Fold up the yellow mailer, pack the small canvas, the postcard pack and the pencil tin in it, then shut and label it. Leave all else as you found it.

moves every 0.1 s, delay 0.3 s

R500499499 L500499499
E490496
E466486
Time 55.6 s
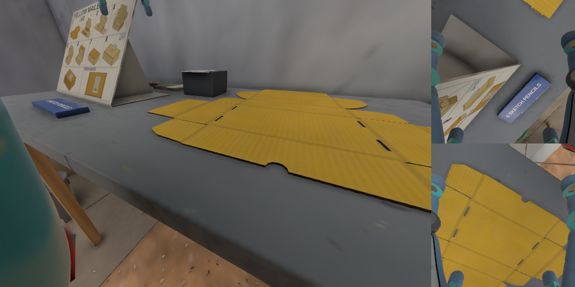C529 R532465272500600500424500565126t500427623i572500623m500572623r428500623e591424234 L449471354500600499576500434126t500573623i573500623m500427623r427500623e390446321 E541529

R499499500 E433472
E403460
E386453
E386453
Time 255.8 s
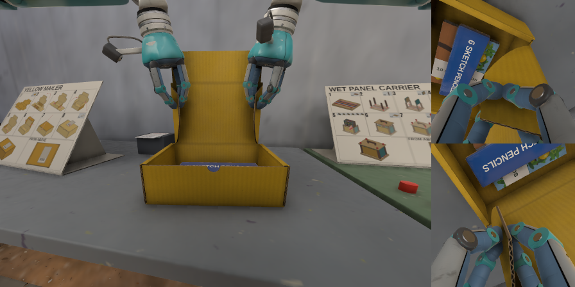C512 R526493335485597520466476591005t500492623i509500624m500510623r491500623e597460296 L477493337516597519409507541004t500508623i508500623m500490623r490500623e406459296 E500512

R514491498507465489500t500496500r496500500 L486492499507535511500t500504500i504500500
R512483500505471490500t500487500i511500500m500511501r487500501 L487484500506529510500t500514500i513500501m500489500r489500501
R510475500504477492500t500479500i516500501m500516501r483500501 L490475501505523508500t500517501i516500501m500485501r485500501
R507473500503484494500t500486500m500513501r486500501 L493473501503516505500
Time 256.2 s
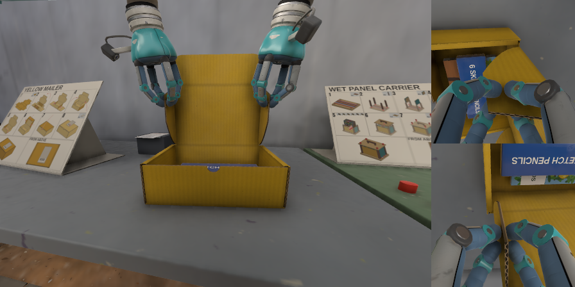C512 R530492334488597523428476565012t500488622i512500623m500513622r488500622e601458294 L472492336513597522436491576011t500512622i512500622m500487622r487500622e403458294 E500512

R504476500503489496500t500499500i504500500m500503500r497500500 L494478500501509502500t500502500i504500500m500496500r496500500
R497477498505487497500t500499500i505500500m500504500r496500500 L486486499495503495500t500505500i507500500m500493500r493500500
R492474495508481496500 L475494497489499487500t500504500r495500500
R486466492511473494500 L464498496483496479500
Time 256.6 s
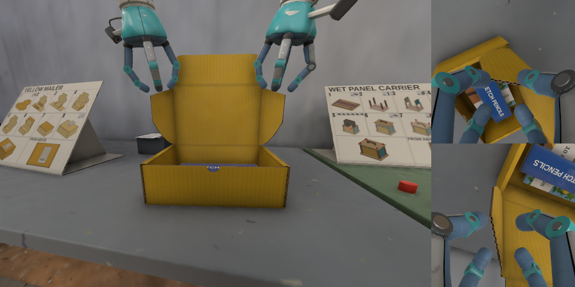C512 R534482334491596525409482538043t500471623i526500624m500527623r473500623e601454293 L468482337510596524463481591040t500528623i526500623m500474623r474500623e402454293 E500512

R482462493514467492500 L462497497479495474500t500503500i504500500m500496500r496500500
R473467501517463489500e484484500 L480497506477495473500t500507500i507500500m500493500r493500500
R466477510519463487500e477486503 L501497515477496475500t500506500
R464485518518465486500 L513498518481497480500
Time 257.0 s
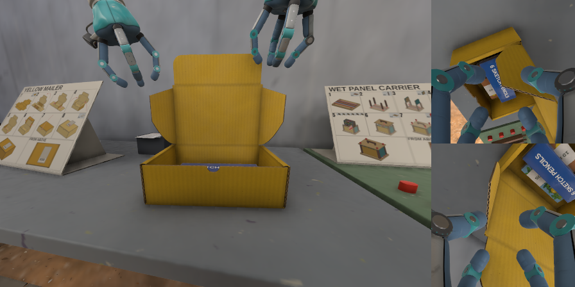C512 R530469332488593535401486502045t500470623i529500623m500529623r471500623e600449292 L456480335533594506460508591049t500531623i531500623m500469623r469500623e392458289 E500512

R464490520517468487500 L515498515486498486500
R469493515514475490500 L510498508493499493500
R479495510510482493500 L504498502498499498500
R489497505506490496500
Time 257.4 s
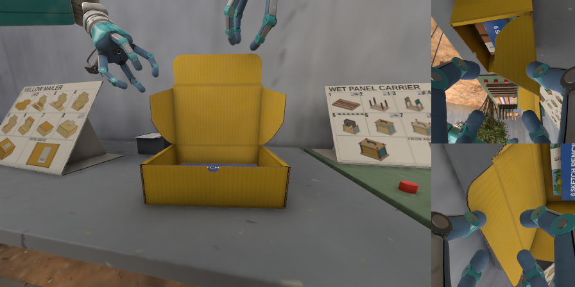C512 R515460338482584550414512450046t500470623i530500623m500529623r470500623e590443293 L457478341564575482465549580061t500538623i537500623m500463623r463500623e392466290 E500512

hold
hold
hold
R500507504500501500500t500503500i495500500m500496500r504500500
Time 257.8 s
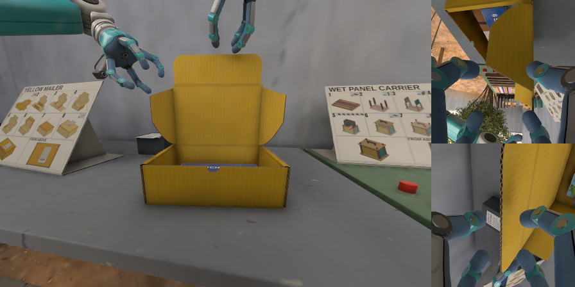C512 R507459343478580556429527434046t500470623i530500623m500529623r470500623e583443295 L459478343567572480466553578062t500538623i538500623m500463623r462500623e396468293 E500512

R500516509t500504500i494500500m500495500r505500500
R501520509500501500500t500504500m500495500r505500500
R501518504t500504500i494500499m500495500r505500500
R500510500t500504500i494500499m500495500r505500500
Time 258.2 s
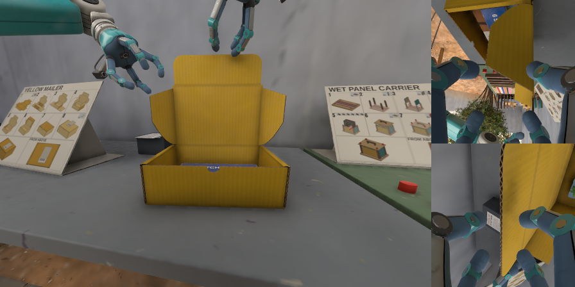C512 R507461345478580556429527435043t500471623i528500624m500528623r472500623e583444295 L459478343567572480466553578062t500538623i538500623m500463623r462500623e396468293 E500512

Rt500504500i494500500m500495500r505500500
R500499499t500504500m500495500r505500500
Rt500504500i495500500m500495500r505500500
Rt500504500i495500500m500495500r505500500
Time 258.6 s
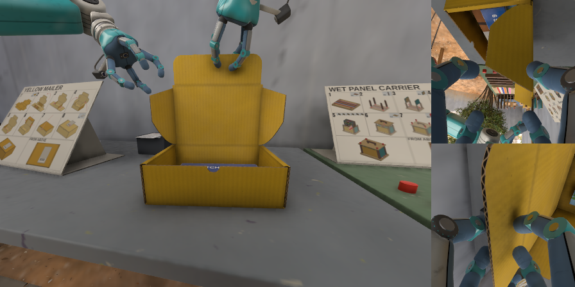C512 R507468347478579557428527435032t500477623i521500623m500522623r478500623e584448297 L459478343567572480466553578062t500538623i538500623m500463623r462500623e396467293 E500512

Rt500504500i494500500m500495500r505500500
Rt500504501i494500500m500495500r506500500
Rt500504500i493500499m500495499r507500499
Rt500499500i492500499m500494500r508500499
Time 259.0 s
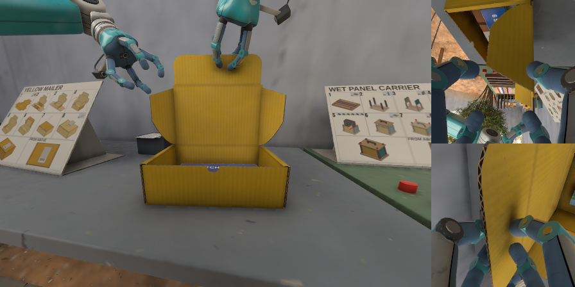C512 R507468347478579557428527435022t500481623i517500624m500517623r483500624e584448297 L459478343567572480466553578062t500538623i538500623m500463623r462500623e396467293 E500512

Ri491500499m500495500r508500499
Ri496500498m500495500r503500498
Rm500494500
Rm500494500
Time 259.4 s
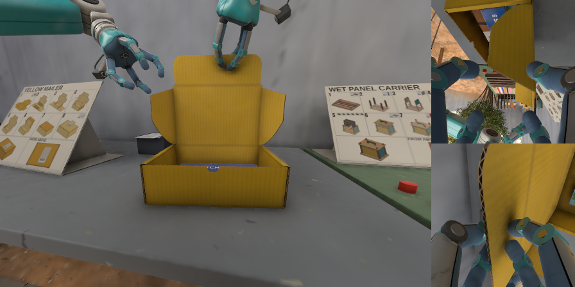C512 R507468347478580557428526435015t500483623i515500625m500511623r485500625e584448297 L459478343567572480466553578062t500538623i538500623m500463623r462500623e396467293 E500512

Rt500506497i486500494m500492495r514500494
Rt500512494i480500489m500484488r523500488
Rt500516492i474500484m500477482r530500482
R500498499t500512494
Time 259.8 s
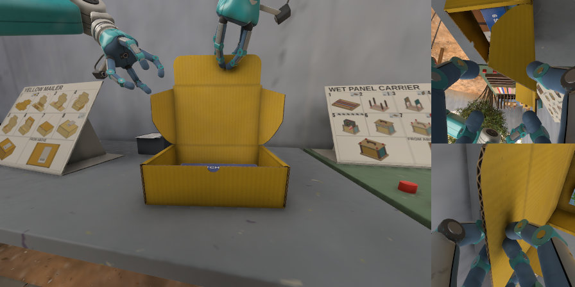C512 R507468346478580556428526435013t500482623i512500624m500508625r484500625e584448297 L459478343567572480466553578062t500538623i538500623m500463623r462500623e396468293 E500512

R500498498m500479485
R500498497r526500483
R500497497
R500497497i477501484r527501483
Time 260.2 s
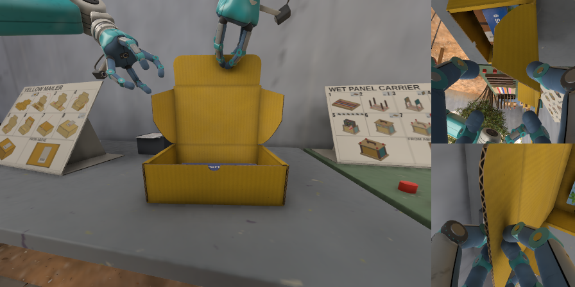C512 R507468346478580556428526435006t500487621i508500623m500506623r487500624e584448297 L459478343567572480466553578062t500538623i538500623m500463623r462500623e396467293 E500512

R500498495503500500500
R500501488509500500500i477501484m500480486r526501483
R499504480515500500500
R499506477518500499500
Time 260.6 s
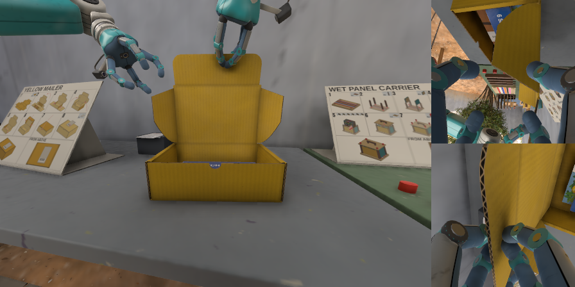C512 R507468345478579557428527436006t500487621i508500623m500506622r487500624e585448296 L459478343567572480466553578062t500538623i538500623m500463623r462500623e396467293 E500512

R499508477519500499500i477501484m500481486r526501483
R499511478520500499500i477501484r526501483
R499514480520500499500t500510495i477502484r526502483
R499518483521500498500i477502484m500480486r526502483
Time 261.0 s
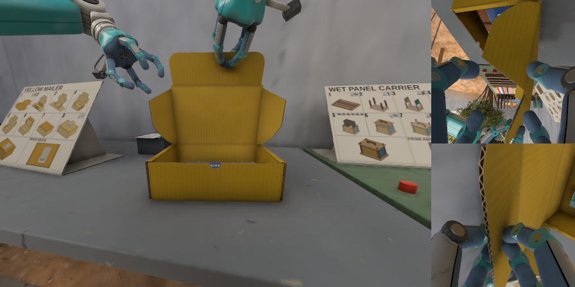C512 R507471337479563575429543444006t500487621i508500623m500506622r487500624e589449296 L459478343567572480466553578062t500538623i538500623m500463623r462500623e396468293 E500512

R499522486522500498500i477502484r526502483
R500526492523500498500t500509495i479500485m499482487r526502483
R500528497524501498500m500480486r525502484e482519509
R500528502524501498500r524502484
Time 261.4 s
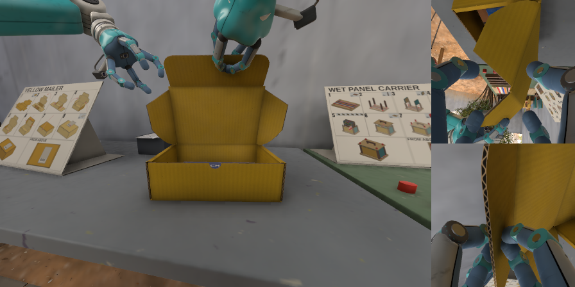C512 R507475330480539590429557459005t500488621i507500622m500505622r488500623e588450297 L459478343567572480466553578062t500538623i538500623m500463623r462500623e396468293 E500512

R500528506523500498500r523502485
R501526510520500498500t500506497m500480485r524502485
R500521512515501498500m500479484r524502484
R500508507503501498500t500508495m500479485r524500485
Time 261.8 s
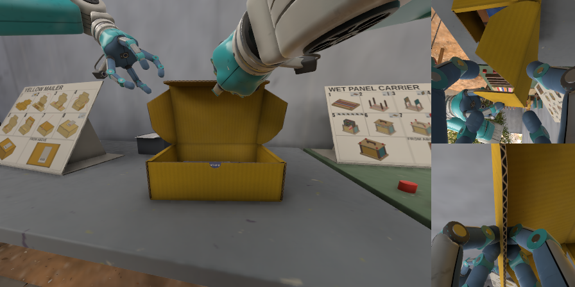C512 R507484329480504598430569483003t500490620i506500622m500506622r489500623e582457300 L459478343567572480466553578062t500538623i538500623m500463623r462500623e396467293 E500512

R500495501492501498500
R500494500491501499500
hold
R500502501
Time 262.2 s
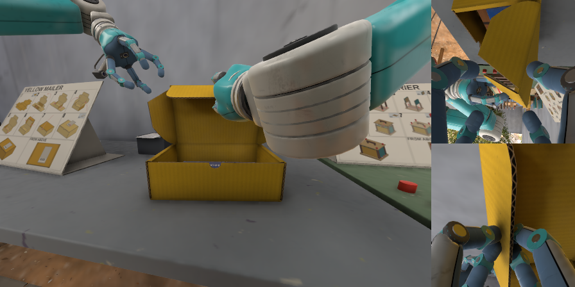C512 R507488331480488597430571494004t500489620i507500623m500507623r489500623e578464302 L459478343567572480466553578062t500538623i538500623m500463623r462500623e396467293 E500512

hold
Rt500511493i475500481m500475480r528500480 L502499500
Rt500520485i465500465m500465465r538500465 L511502504501500500500
Rt500523481i462500458m500462457r541500457 L521505507503500499500t500499500i499500500m500501500r501500500
Rt500523481 L524509506t500495499i494500499m500507499r506500499
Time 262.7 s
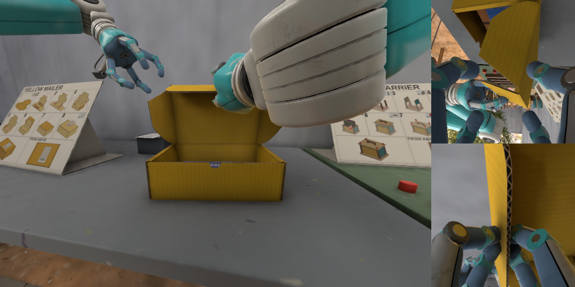C512 R507486331480493598430571491004t500490620i506500622m500507623r489500623e580462301 L459478343567572480466553578062t500538623i538500623m500463623r462500623e396467293 E500512

L523511503501500500500t500499500i499500500m500501500r501500500
L520513500500501500500
L517515496
R500504502498501498500 L514515495499501500500
